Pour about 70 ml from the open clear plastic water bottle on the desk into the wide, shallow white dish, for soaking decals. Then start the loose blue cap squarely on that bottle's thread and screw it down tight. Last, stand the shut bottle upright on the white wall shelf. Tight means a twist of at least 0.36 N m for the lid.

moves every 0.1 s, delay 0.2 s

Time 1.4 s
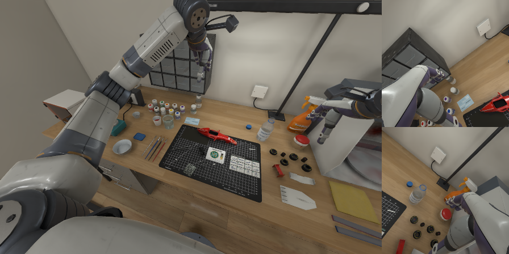C545 R607577328500600500534500594096t515488623i521606624m504606625r487607622l472604602e633570242 L512551380500600500466500406096t515512623i521394624m504394625r487393622l472396602e437549338 E520545

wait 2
R499500501500500501500
R497501501501501503500
R495502502501502505500
R493502502502503507500e501500497
R491502503502504509500e501500497
R488503504502505511500e501501497
R486503504502506513500e500501499
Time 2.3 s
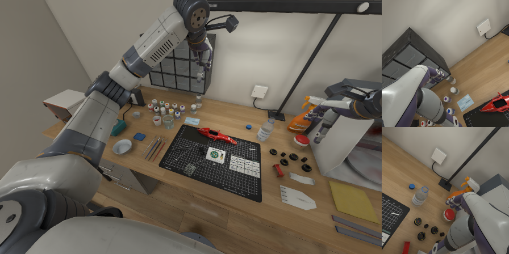C545 R604578329491600502537501593096t515488623i521606624m504606625r487607622l472604602e633570241 L512551380500600500466500406096t515512623i521394624m504394625r487393622l472396602e437549338 E520545

R485503505503507515500e500502498
R484503505503508518500e500502497
R482502505502509520500e500503497
R480501505501511522500e500503497
R479499505500512524500e500504497
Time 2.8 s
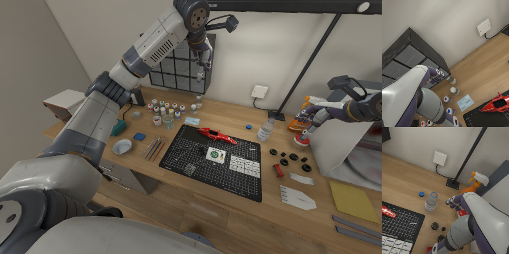C545 R595579332465593509547509588096t515488623i521606624m504606625r487607622l472604602e634571240 L512551380500600500466500406096t515512623i521394624m504394625r487393622l472396602e437549338 E520545

R478499505500513527500e501503494
R478497505499513529500e501503494
R479495505497514530500e500504496
R480494505495515532500e500504495
R481493504493516534500e501503493
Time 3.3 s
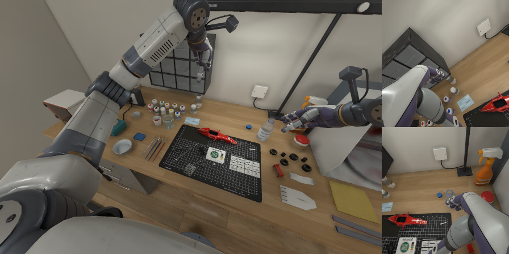C545 R582577335429567521556536575096t515488623i521606624m504606625r487607622l472604602e634573238 L512551380500600500466500406096t515512623i521394624m504394625r487393622l472396602e437549338 E520545

R483491504491517536500e501503493
R485491504489517537500e500504495
R487490505487518538500e500504495
R490490505485518540500e500504494
R493490505483518542500e500504493
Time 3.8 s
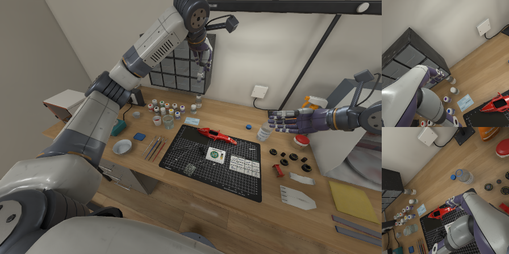C545 R572571338410518540538578550096t515488623i521606624m504606625r487607622l472604602e634575235 L512551380500600500466500406096t515512623i521394624m504394625r487393622l472396602e437549338 E520545

R496491505480517543500e500504494
R499491506478517544500e500503495
R502493506477516544500e500503494
R504495506476516545500e500504492
R506498505474515546500e500504492
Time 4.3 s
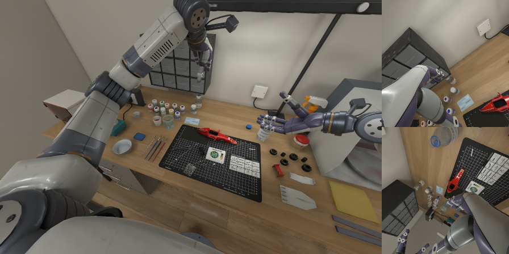C545 R570564342433474570476596513096t515488623i521606624m504606625r487607622l472604602e634577231 L512551380500600500466500406096t515512623i521394624m504394625r487393622l472396602e437549338 E520545

R508499505473513547500e500504493
R510501505473512547500
R511504505472512548500
R511506504472511548500
R511507503473510548500
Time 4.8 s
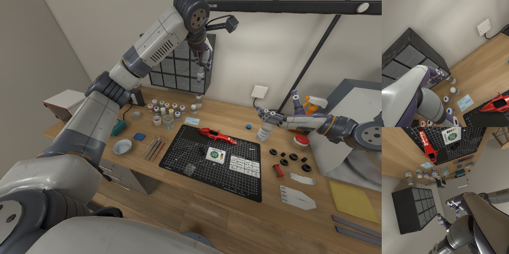C545 R576563346480478595411544491096t515488623i521606624m504606625r487607622l472604602e634579227 L512551380500600500466500406096t515512623i521394624m504394625r487393622l472396602e437549338 E520545

R511508502474509548500e499504494
R512509502474509548500e499505493
R513509502475509548500
R513510502477508547500
R513511502478508547500
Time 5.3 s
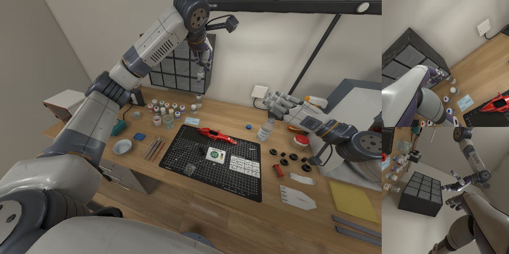C545 R583569348499522598411456508096t515488623i521606624m504606625r487607622l472604602e634580224 L512551380500600500466500406096t515512623i521394624m504394625r487393622l472396602e437549338 E520545

R513512502479508546500
R514512501481508544500
R515512501483509543500e499503494
R515512501484509542500e500501494
R515512500486509540500e500500495
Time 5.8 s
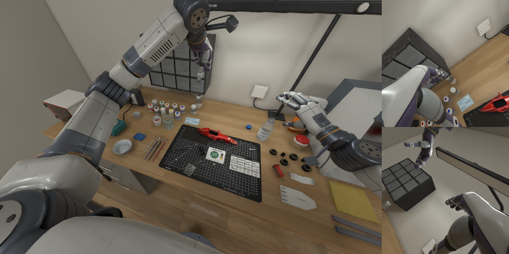C545 R590576348479550584475414545096t515488623i521606624m504606625r487607622l472604602e634581220 L512551380500600500466500406096t515512623i521394624m504394625r487393622l472396602e437549338 E520545

R515513500487509538500e500501495
R515513500488510536500e500501496
R515514499489510534500e500500496
R515514499491510531500e500500496
R515513499492510528500e500500496
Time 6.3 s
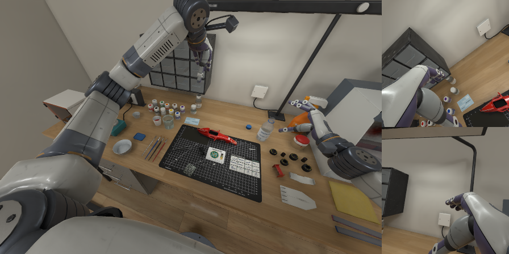C545 R597583348457547577542435563096t515488623i521606624m504606625r487607622l472604602e634582218 L512551380500600500466500406096t515512623i521394624m504394625r487393622l472396602e437549338 E520545

R514513498493509526500e500500497
R513512498494508524500e500500497
R511512498495508521500e500500497
R510510497495508518500e500500498
R509510497496507515500e500500498
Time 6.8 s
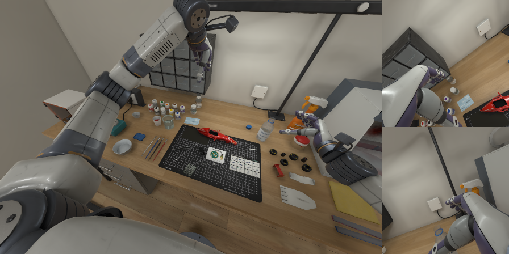C545 R605589347449534579576473560096t515488623i521606624m504606625r487607622l472604602e634582216 L512551380500600500466500406096t515512623i521394624m504394625r487393622l472396602e437549338 E520545

R508508498497506513500e500500498
R506507498498505510500e500499499
R504505499498503507500e500500499
R502503499499502505500
hold
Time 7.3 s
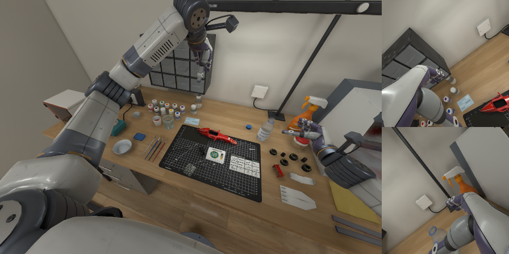C545 R609594346451527583586497551096t515488623i521606624m504606625r487607622l472604602e634582215 L512551380500600500466500406096t515512623i521394624m504394625r487393622l472396602e437549338 E520545

R500500500
hold
hold
R500504500499500500500t500504501i500496501m500495500r500495500l500497502
R500509500t500505501i500494501m500499500r500494500l500496502
R500518500t500510503i500495502m500497501r500494500l500496502
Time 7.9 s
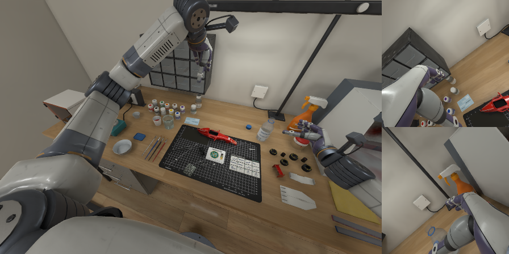C545 R609594346451526584586500550096t515488623i521606624m504606625r487607622l472604602e634583215 L512551380500600500466500406096t515512623i521394624m504394625r487393622l472396602e437549338 E520545

R500524500t500506500i500496500m500495500r500496500e492519498
R500520500t500505500i500495500m500496500r500495500l500496502e492518498
R501513500i500497499m500496499
R500505500i500498500m500496500l500501500
Rt500512501i500495501m500496500l500499501
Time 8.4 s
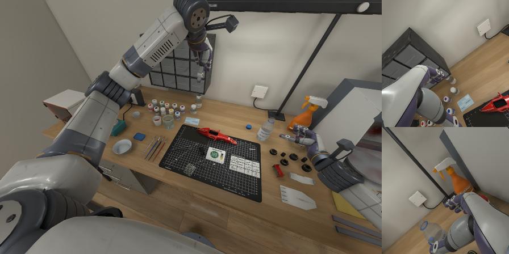C545 R609603346451526583586500550085t515498625i521596626m504600625r488597622l472598605e630589214 L512551380500600500466500406096t515512623i521394624m504394625r487393622l472396602e437549338 E520545

Rt500499500i500499500
Rt500498500i500501500
R500501500t500496499r500498500l500498501
R499504503t500505500i500499500m500499500
R496509508t500501500m500498500
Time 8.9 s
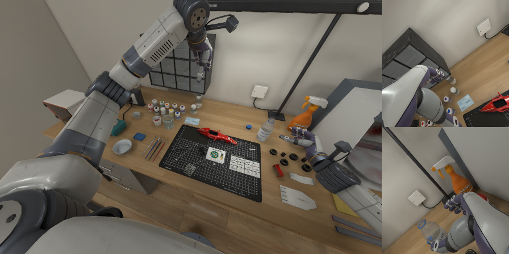C545 R609604346451526583586500550081t515500625i521595626m504596625r488596622l472596606e630590214 L512551380500600500466500406096t515512623i521394624m504394625r487393622l472396602e437549338 E520545

R493517517t500507501i500496501m500497500
R490522524t500497500i500500499m500498500
R487521526
R486517526i500501499
R486512525
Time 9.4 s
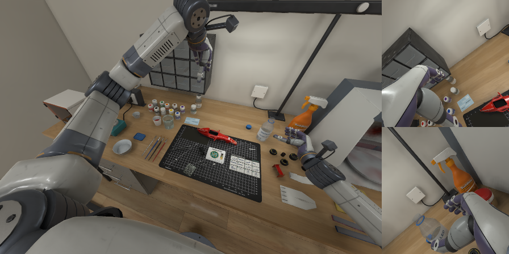C545 R606612354451526583586500551075t515503625i521592626m504593625r488594622l472595607e625599223 L512551380500600500466500406096t515512623i521394624m504394625r487393622l472396602e437549338 E520545

R487509522
R490506516e493504517
R494504510e497501511
R498501505e498501505
hold
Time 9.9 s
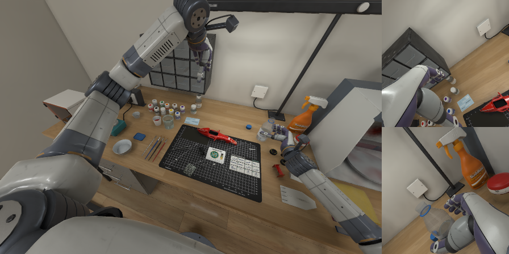C545 R599617365451526583586500550078t515500625i521593625m504593625r488594622l472595607e619604233 L512551380500600500466500406096t515512623i521394624m504394625r487393622l472396602e437549338 E520545

hold
hold
R501499500t500503500i500493501m500495500r500495500l501496502 Lt500495501i500505501m500506500r500506500l500504502
Lt500489501i500512501m500512500r500512500l500509505
Ri500495500m500495500r500495500 Lt500487501i500514501m500512500r500512500
Rt500503500i500497500m500495500r500495500l500493501 Lt500487500i500511500m500512500r500512500l501506503
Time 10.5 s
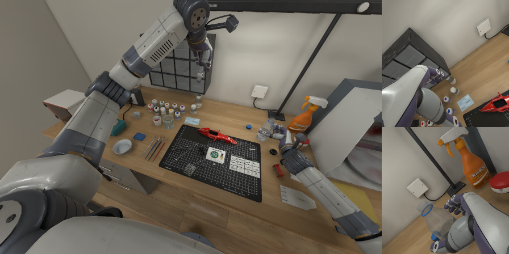C545 R599617366451526583586500550071t515502625i521588626m504589625r488591622l473592608e619604234 L512551380500600500466500406091t515507624i521401626m504400625r488399622l472400604e437549338 E520545

Ri500497500m500495500r500495500 Lt500488500i500511500m500512500r500512500l501508503
Rt500503500i500496500m500495500r500495500l500494500 Lt500488500i500511500m500512500r500512500l501510502
Rt500503500i500496500m500495500r500495500l500495500 Lt500488500i500511500m500512500r500512500l500510502
Ri500496500m500495500r500495500l500495500 Lt500495500i500501500m500501500r500505500l500507500
Rt500503500i500495500m500495500r500495500l500495500 Lt501484498i500506499m500503499r500505500l500507500
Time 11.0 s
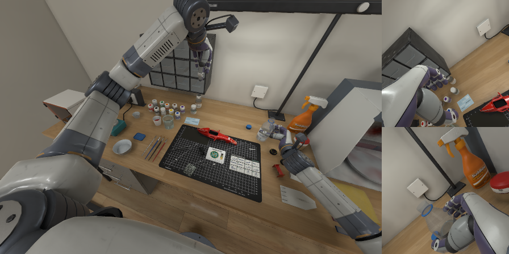C545 R599617366451526583586500550061t515506625i521582626m504582625r488583622l473583609e619604234 L512551380500600500466500406053t515487624i521420626m504419625r488419622l473415609e437549338 E520545

Rt500503500i500495500m500495500r500495500l500495500 Lt500500499i500502500m500501500r500502500
Rt500503500i500495500m500499500r500495500l500495500 Lt501488498i500510499m500507499
Rt500503500i500494500m500501500r500495500l500495500 Lt499505501i500501500m500503500
Rt500504500i500494500r500495500l500495500 Li500499500
Rt500512499i500494499m500496499r500499500l500498500
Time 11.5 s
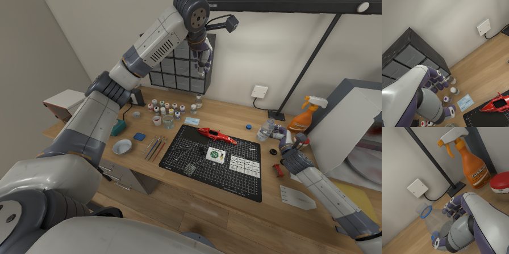C545 R599617366451526583586500550053t515509625i521576626m504578626r488576622l473575609e619604234 L512551380500600500466500406036t516476623i521427625m504424625r488423622l473421609e437549338 E520545

Rt501527496i500488497m500491498r500497499
Rt502537491i500482495m500489497r500495499
Rt502535492m500491498
R500498500t502537490i499478494m500488497l500497500
R500494499
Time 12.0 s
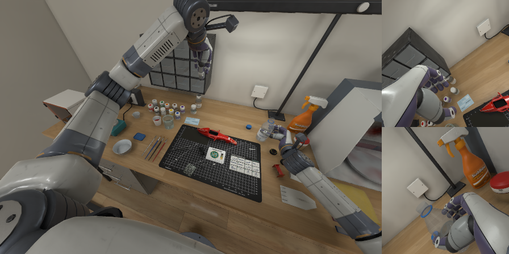C545 R599617366451526583586500550048t516512624i521575625m504576625r487575622l473573609e619604233 L512551380500600500466500406044t515483624i521424625m504424625r488423622l473421609e437549338 E520545

R501488498 L501501500
R503476496 L504505501500502500500
R503466494 L508512503500504500500
R497460495500501500500 L517523506500508500500
R488459498500503500500e509483508 L525534509500512500500
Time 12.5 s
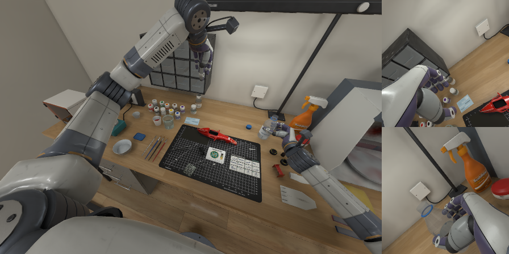C545 R600608364452526584587500550048t516512624i520575625m504575625r487575622l473570609e623599233 L514553381500600500464500407044t515483624i521424625m504424625r488423622l473421609e437550338 E520545

R475462504500505500500e499492520 L528539511500514500500
R464466509500507500500e488503531 L528540511500514500500
R456468511500508500500e480509539 L528540511500514499500
R458470511500509500500e477507542 L528539511501514499500
R468476508500507500500 L528539511501514499500
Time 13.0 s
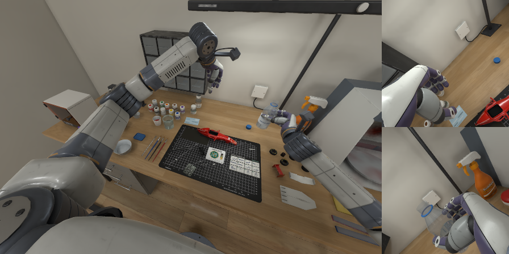C545 R586589367460526588591500541048t516512624i520575625m504575625r487575622l473570609e621597244 L528573386500600499442499418044t515483624i521424625m504424625r488423622l473421609e444560339 E520545

R481485505500504500500t500537491 L528539510500513500500
R492494502 L529538510500513500500
L530538510501514499500
R500500500 L529539510501514499500
L528539510500514500500
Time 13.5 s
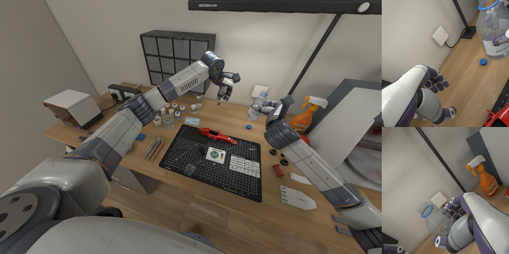C545 R577582369467527591594500534048t515512624i520575625m504575625r487575622l473570609e614598255 L543594392500600500423499436044t515483624i521424625m504424625r488423622l473421609e456568337 E520545

L528539511500514500500
L528537511501513499500
L521528508501510499500
L513517504501506499500
L506507502
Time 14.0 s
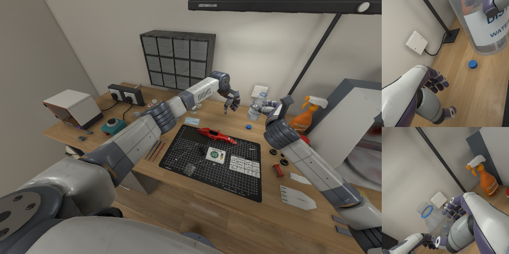C545 R577582369467527591594500534048t515512624i520575625m504575625r487575622l473570609e614598255 L557613397500600499410499455044t515483624i521424625m504424625r488423622l473421609e475571332 E520545

hold
hold
hold
B500499500
B500491500
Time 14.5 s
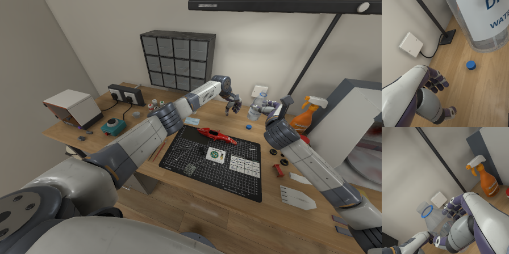C545 R577582369467526590594500535048t515512624i520575625m504575625r487575622l473570609e614598255 L559615397500600500410500457044t515483624i521424625m504424625r488423622l473421609e478570331 E520545

B500477500
B500461500
B500451500
B500447500
B500450500
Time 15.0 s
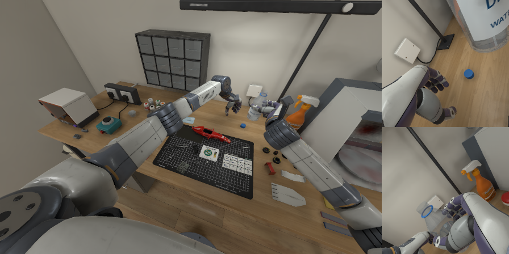C545 R577582369467527591594500534048t515512624i520575625m504575625r487575622l473570609e614598254 L559615397501600500410501457044t515483624i521424625m504424625r488423622l473421609e478570331 E520545

B500460500
B500475501
B500491501
hold
hold
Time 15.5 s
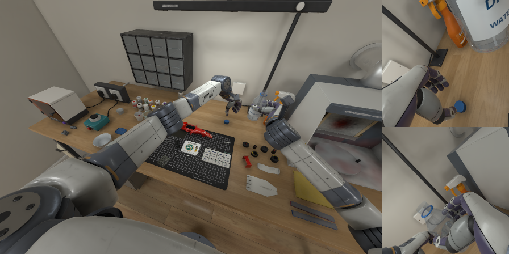C544 R576582369466526590594501535048t515512624i520575625m504575625r487575622l473570609e613598255 L558615397500600500410500457044t515483624i521424625m504424625r488423622l473421609e477570332 E520545

hold
hold
hold
hold
hold
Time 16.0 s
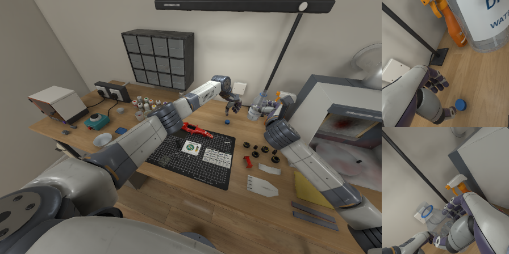C545 R577582369467526590594500535048t515512624i520575625m504575625r487575622l473570609e614598255 L559615397500600500410500457044t515483624i521424625m504424625r488423622l473421609e478570332 E520545

hold
hold
L499504500
L498509500
L497518501
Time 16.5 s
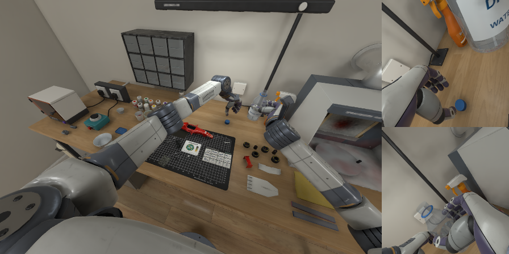C545 R577582369467526590594500535048t515512624i520575625m504575625r487575622l473570609e614598255 L558616397500600500410500457044t515483624i521424625m504424625r488423622l473421609e478571332 E520545

Ri500479495r501494499 L496525501
L496527500
L498523501
L499521500
L500518500
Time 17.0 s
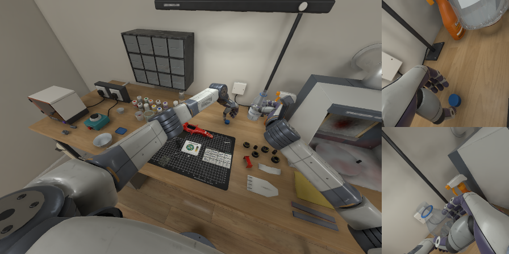C545 R577582369467526590594500535048t515512624i521575625m504575625r488575622l473570609e614598254 L557627398500600500410500457044t515483624i521424625m504424625r488423622l473421609e479576330 E520545

L500514500
L500509500
hold
hold
hold
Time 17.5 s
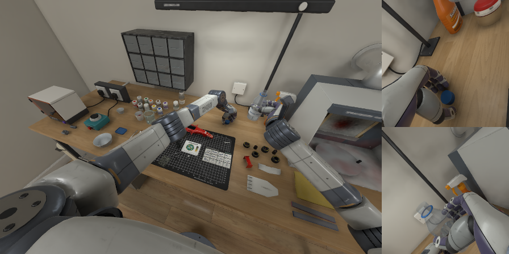C545 R577582369467526590594500535048t515512624i521575625m504575625r488575622l473570609e614598255 L557634398500600500410500457044t515483624i521424625m504424625r488423622l473421609e481577328 E520545

hold
Lt500495500i500505500m500504500r500505500l500504500
hold
Lt500495500i500505500m500504500r500505500l500504500
Lt500495500i500505500m500504500r500505500l500504500
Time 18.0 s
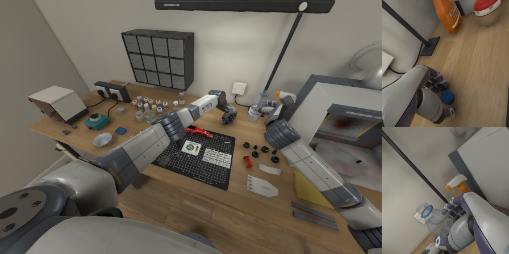C545 R577582369467526590594500535048t515512624i521575625m504575625r488575622l473570609e614598255 L557633398500600500410500457039t515481625i521426625m504426625r488425622l473424609e480577328 E520545

Lt500496500i500505500m500504500r500505500l500504500
Lt500496500i500505500m500504500r500505500l500505500
Lt500495500i500505500m500504500r500505500l500505500
Lt500495500i500505500m500504501r500505500l500505500
Lt500500499i500499500m500504501r500505500l500505500
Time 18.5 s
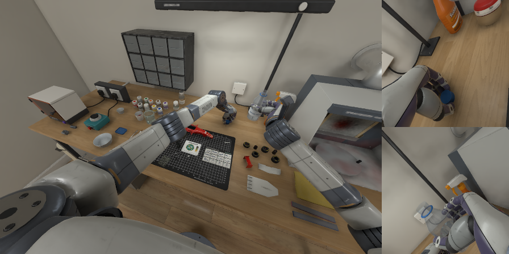C545 R577582369467526590594500535048t515512624i521575625m504575625r488575622l473570609e614598255 L557633398500600500410500457026t515474625i521434626m504433625r488434622l473431609e480577328 E520545

Lt500497499i500502499m500499500r500504500l500505500
Lt501484495i500508497m500502498
Lt503473492i499514496m500505497
Li499514496m500507497
Lm500508497
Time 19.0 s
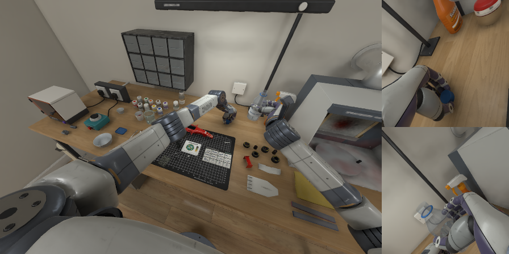C545 R577582369467526590594500535048t515512624i521575625m504575625r488575622l473570609e614598255 L557633398500600500410500457022t515471624i521435625m504433625r488439622l473437609e480577328 E520545

Lt502477492i499516495m501509497
hold
Rt502537491 Lt502476491
Lt503475491i499516495
Lt503475490m500510496
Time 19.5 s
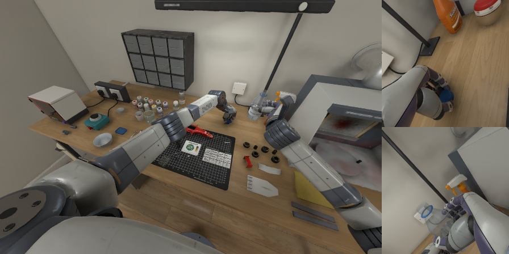C545 R577582369467526590594500535048t515512624i521575625m504575625r488575622l473570609e614598255 L557633398500600500410500457021t515470624i521435625m504433625r488439622l473437609e480577328 E520545

Lt503474490i499517494
hold
Lt503473489i499518494
hold
Lt503472489m501511496
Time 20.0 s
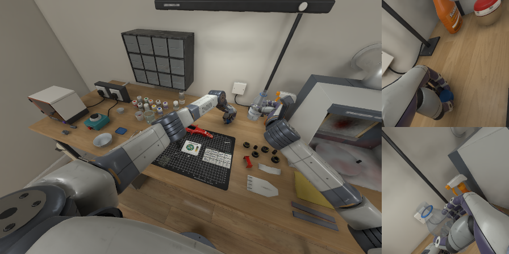C545 R577582369467526590594500535048t515512624i521575625m504575625r488575622l473570609e614598255 L557633398500600500410500457021t515469624i521435625m503433625r488439622l473437609e480577328 E520545

Lt503472488i500519493
Lt503471488
Li499520493
L500495500t503470487m501512495
L499488499
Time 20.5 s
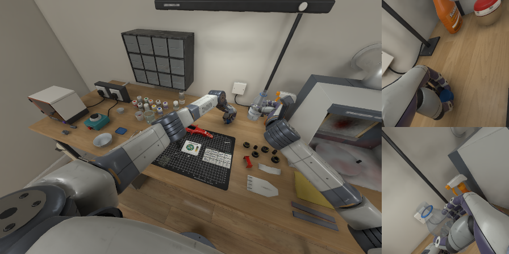C545 R577582369467526590594500535048t515512624i521575625m504575625r488575622l473570609e614598255 L557633398500600500410500457020t515469624i522435625m504433625r488439622l473437609e480577328 E520545

L499477500
L499468500
L494463498500497500500
L486463496500493501500
L472471492499487501500e454501511
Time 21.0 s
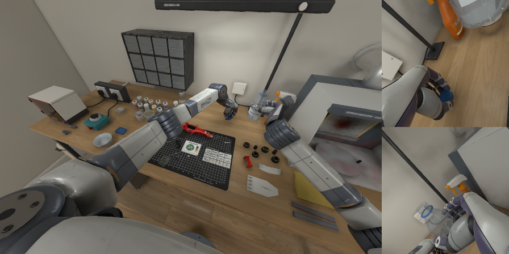C545 R577582369467526590594500535048t515512624i521575625m504575625r488575622l473570609e614598255 L556621397500600501410501456020t515469624i521435625m504433625r488439622l473437609e475575331 E520545

L460479489499482500500
L454485487499479500500
L454484486499478500500
L454484486499478500500
L454484487500478500500
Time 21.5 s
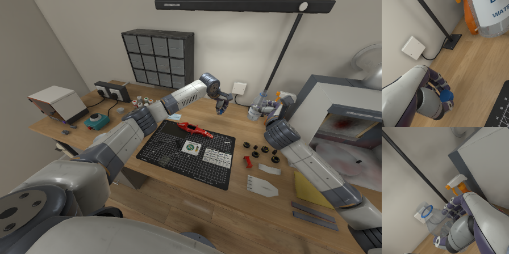C545 R577582369467526590594500535048t515512624i521575625m504575625r488575622l473570609e614598254 L536609392500600500429500429020t515469624i521435625m504433625r488439622l473438609e448578335 E520545

L453485487500478500500
L453484487499478500500
L453484487499478501500
L454484487499479501500
L454484487499479500500e471491494
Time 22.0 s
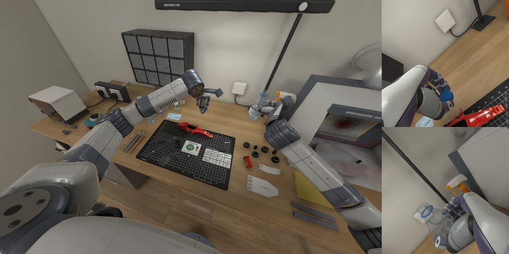C545 R577582369467526590594500535048t515512624i521575625m504575625r488575622l473570609e614598254 L511600384500600501463501407020t515469624i521435625m504433625r488439622l473438609e428578332 E520545

L454484488499478500500
L454483488499478501500
L454483487499479501500
L454484487499479500500
L456485488499479500500
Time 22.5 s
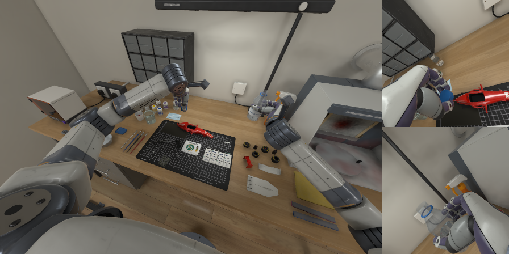C545 R577582369467526590594500535048t515512624i521575625m504575625r488575622l473570609e614598255 L487591377500600501502501400020t515469624i521435625m504433625r488439622l473438609e413574328 E520545

Rt503537491r500493498 L467488491499484501500e483487494
L479493495499490501500t502471488m501513495e486484496
L491497498e492490498
L497499499e499496500
L499500500499499500500
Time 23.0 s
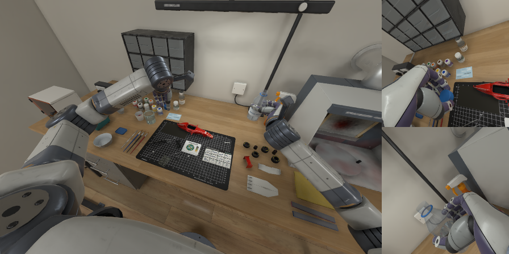C545 R577582369467526590594500535048t516512624i521575625m504575625r487574621l473570609e614598255 L472586373500600501526501403020t515469624i521435625m504433625r488439622l473438609e404568325 E520545

hold
L500500500
hold
R500496500e500497500 L501496500e500496500
R500491500e500491500 L500491500e500490500
